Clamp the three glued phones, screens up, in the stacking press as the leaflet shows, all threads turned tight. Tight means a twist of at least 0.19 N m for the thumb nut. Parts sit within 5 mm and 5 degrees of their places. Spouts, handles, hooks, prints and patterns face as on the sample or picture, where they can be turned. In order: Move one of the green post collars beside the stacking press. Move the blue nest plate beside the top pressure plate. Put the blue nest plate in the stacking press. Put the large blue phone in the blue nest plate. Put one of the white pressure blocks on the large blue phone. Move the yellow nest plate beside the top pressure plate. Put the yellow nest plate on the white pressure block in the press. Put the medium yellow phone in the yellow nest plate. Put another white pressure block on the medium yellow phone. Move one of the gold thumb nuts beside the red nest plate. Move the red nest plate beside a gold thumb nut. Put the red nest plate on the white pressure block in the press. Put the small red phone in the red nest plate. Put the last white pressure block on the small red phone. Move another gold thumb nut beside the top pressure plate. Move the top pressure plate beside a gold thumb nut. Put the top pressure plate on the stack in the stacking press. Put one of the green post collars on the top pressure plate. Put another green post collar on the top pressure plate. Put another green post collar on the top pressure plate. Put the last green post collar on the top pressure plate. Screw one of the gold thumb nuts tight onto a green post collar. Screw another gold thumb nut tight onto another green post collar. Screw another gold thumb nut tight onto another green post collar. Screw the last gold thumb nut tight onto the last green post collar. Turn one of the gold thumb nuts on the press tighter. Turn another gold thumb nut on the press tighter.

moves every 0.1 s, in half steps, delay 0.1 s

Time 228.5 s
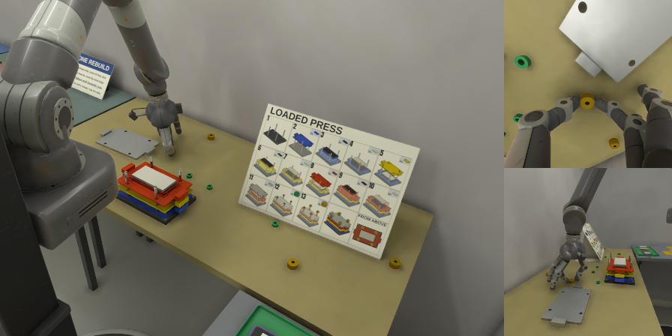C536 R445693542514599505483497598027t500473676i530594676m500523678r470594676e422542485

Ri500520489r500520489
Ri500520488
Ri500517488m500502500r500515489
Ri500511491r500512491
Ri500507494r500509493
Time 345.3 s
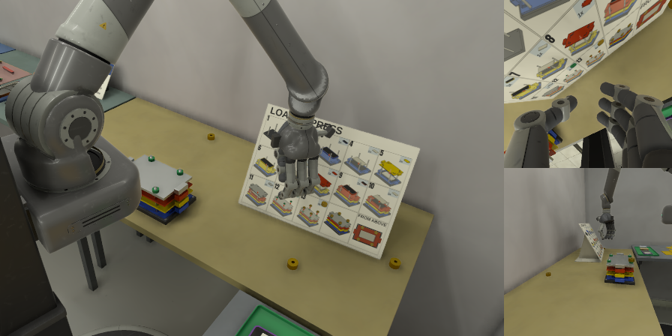C536 R540660454498600501544502410038t500468676i530530678m500529678r470529678e474521450

R581514461501464498500
R581514461500464497500
R580514463500464497500
R577514463501464498500
R581516461502464497500
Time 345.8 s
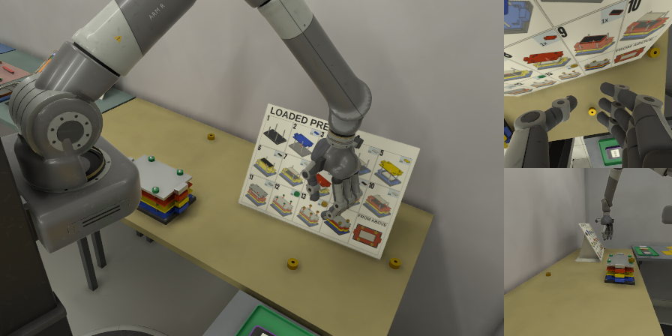C536 R562664443498600501572502431038t500468676i530530678m500529678r470529678e491530443

R580516463502464497500
R578514464500464497500
R574514467500464497500
R571516469500464497500
R564516471500464497500
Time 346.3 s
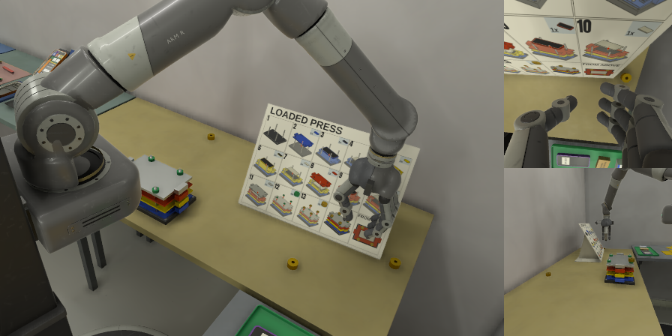C536 R584668433499600501592501460038t500468676i530530678m500529678r470529678e505543433

R559514475500464497500
R551514482501464498500
R546514483501464498500
R539516486500464497500
R533516491501464496500
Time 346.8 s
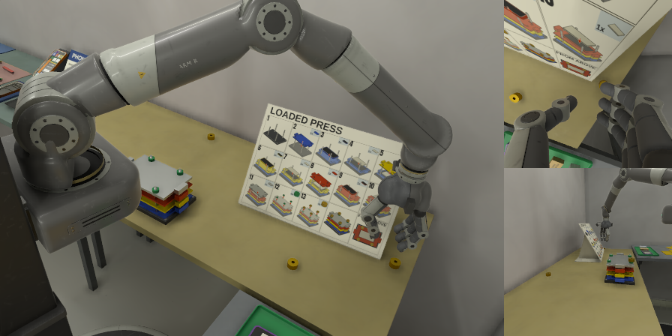C536 R599672427500600501600500494038t500468676i530530678m500529678r470529678e514555425

R526514498501464498500
R520514499500464497500
R515514503500464497500
R511514505500464497500
R511518505498464499500
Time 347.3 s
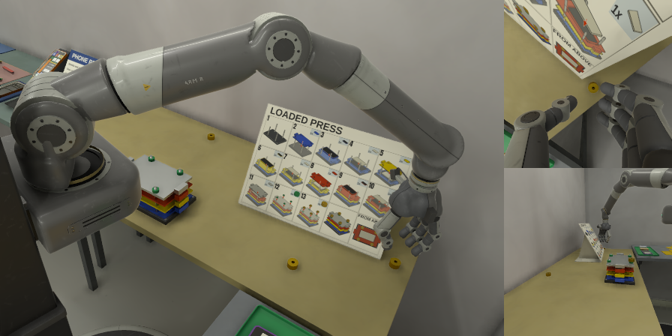C536 R605676427501600501596499529038t500468676i530530678m500530678r470529678e517561421

R510524507500466500500
R508530506501468498500
R507534505501474498500
R505528503498484499500
R502522501498492499500
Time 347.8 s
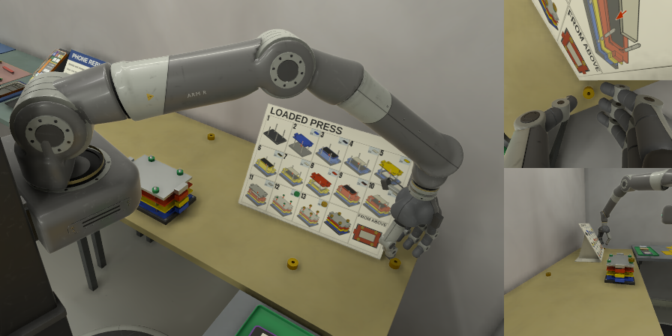C536 R607684428501600501583498555038t500468676i530530678m500530678r470529678e519569420

hold
R498504499
hold
hold
hold
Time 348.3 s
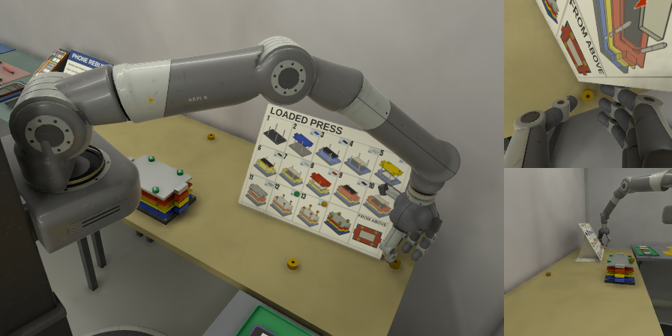C536 R607686428502600501582498557038t500468676i530530678m500529678r470529678e519570420

hold
R500508500
R502518501
R503528500
R503530500
R500526500
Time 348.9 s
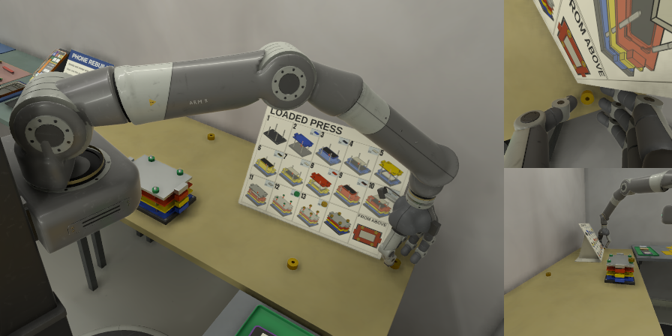C536 R607691428501600501582498557038t500468676i530530678m500529678r470529678e520575420

R500514500
R500506500
hold
hold
hold
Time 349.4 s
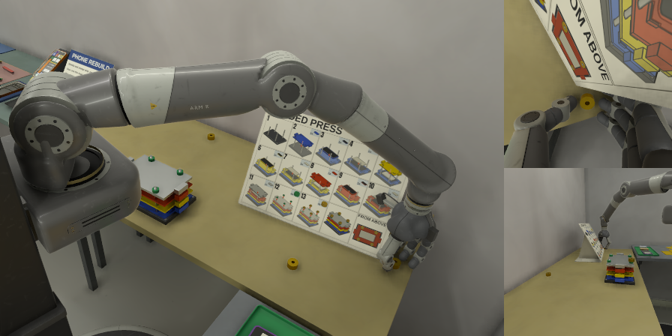C536 R607693428502600501582498557038t500468676i530530678m500529678r470529678e520576420

Rt500504500i500496500m500495499r500497500
Rt500511500i500489500m500489499r500490500
Rt500504499i500498500m500497499r500498500
Rt500511497i500495499m500495499r500495499
Rt500516494i500493498m500492498r500492498
Rt500517493i500491497m500490497r500491497
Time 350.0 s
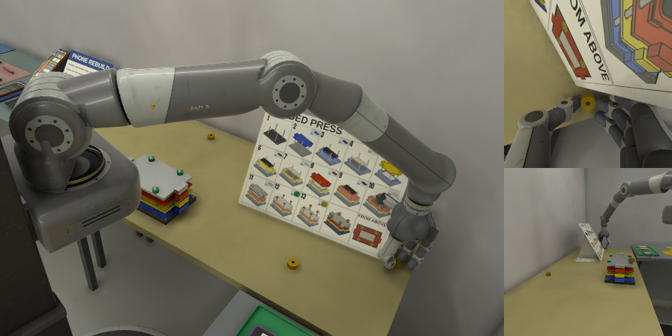C536 R607694428502600501582498557022t500478674i530521677m500524678r470521677e520576420

Rt500514495i500493498m500488497r500492498
Ri500495499m500485496
Rt500511497
Rm500482495r500498500
Rt500511497
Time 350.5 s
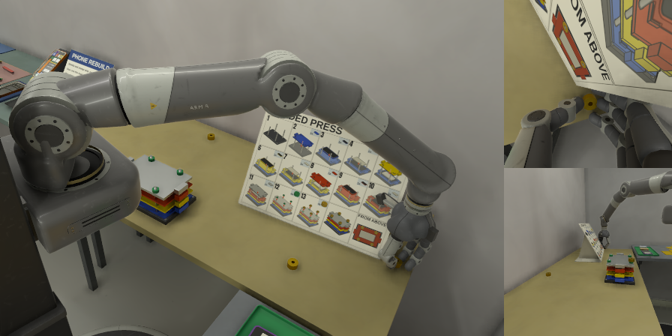C536 R607693428502600501582498557021t500481674i530513675m500525679r470513675e520576420

Rt500512496i500499500r500498500
R500498500t500513496i500498500m500482495
R500492500
R500486500m500480494r500499500
R500482500t500511496m500481494
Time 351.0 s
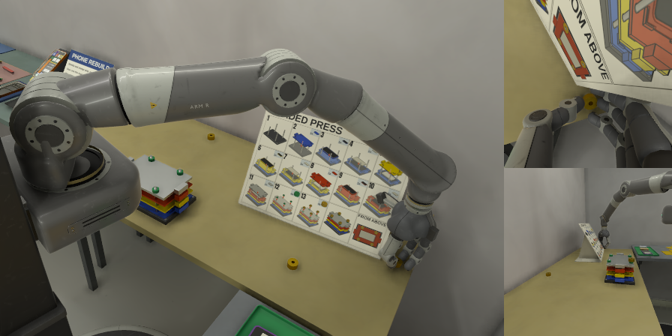C536 R607692428502600501582498557021t500482674i530511675m500526680r470511675e520575420

R500480500t500508498i500501501m500483495r500501501
R500482500t500506498i500502501m500484495r500502501
R500488500t500504499i500503501m500485496r500503501
R500492500t500503499i500503501m500487496r500503501
Rt500502499i500503501r500503501
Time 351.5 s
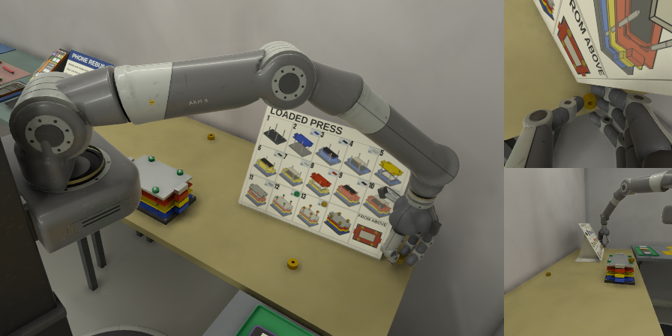C536 R607688428502600501582498557022t500480675i530514676m500525679r470513676e520572420

Rt500502500i500503501m500489497r500503501
hold
Rt500505498i500501500m500488496r500501500
R500498500
R498486499500498500500t500506498m500490497
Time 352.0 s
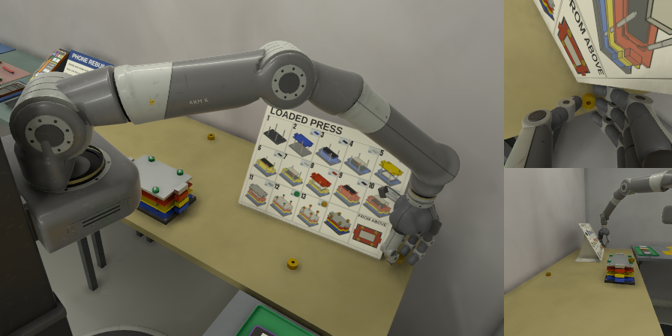C536 R607688428502600501582498557022t500477676i530516677m500523679r470516677e520572420

R498472496500494500500t500507498m500490497
R496456485500482500500t500509497i500499500m500488496r500499500
R491448474499470502500t500510497r500498500
R485450463498456503500t500509497
R475458458496442502500r500499500
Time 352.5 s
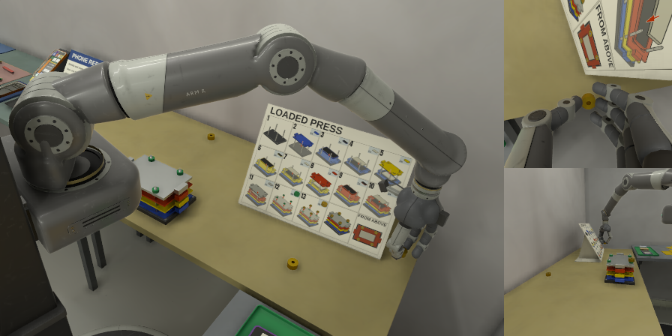C536 R605677423501600500567499574022t500478676i530516677m500523679r470514677e518561416

R454464475496430502500t500507498m500489497
R429466497497424505500t500506498m500490497r500501500
R410472520497424505500i500501500
R404478533498428503500t500505498m500490497r500502500
R403484542497434505500
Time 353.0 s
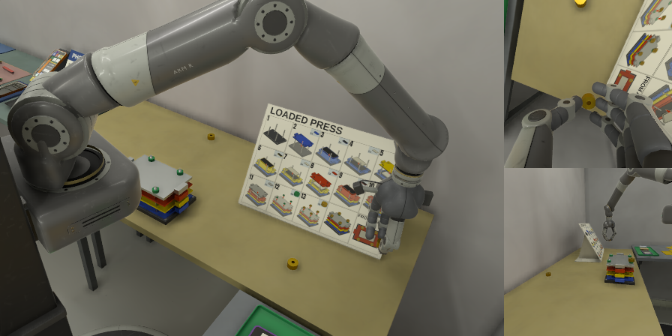C536 R586669423500600498504502600022t500478676i530516677m500523679r470515677e509539412

R403486545498438506500
R405488549498440506500t500507498m500489496r500499500
R404488547498442506500t500509497i500499500m500488496
R404488547499442504500r500498500
R405488549501442506500
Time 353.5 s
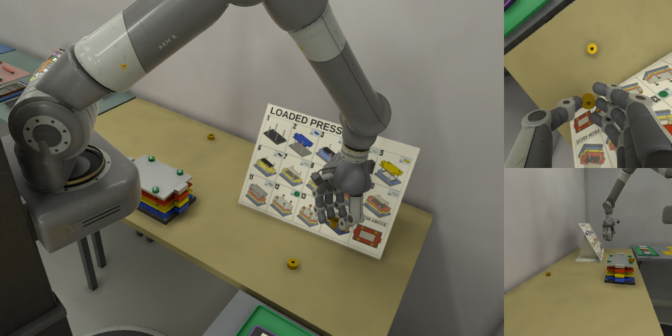C536 R560665436498600496448503586022t500478676i530516677m500523679r470515677e497524414

R406488547500442507500
R406490547498442506500
R404490547498442506500t500507498m500489497r500501500
R404488547500442507500t500506498e464472516
R406488547500442507500i500501500m500490497
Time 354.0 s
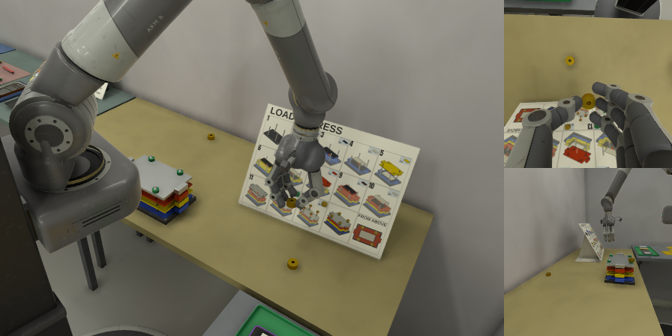C536 R533662449497600493410500544022t500478676i530515677m500523679r470515677e487515417

R405488549501442508500r500501500
R405488546501442508500m500489496
R405488546501442506500
R406488547501442506500t500507498m500488496
R405488549501442508500i500499500r500499500
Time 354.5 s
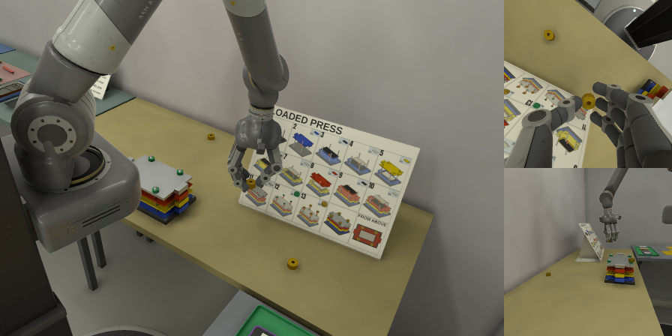C536 R507659462496600492401495490022t500478676i530516677m500523679r470516677e478509421

R406488547501442508500t500508498m500488496
R405488546501442508500
R405488546501442508500
R406490547501442508500t500507498m500489497r500501500
R409492546503442509500t500505498i500501500m500490497
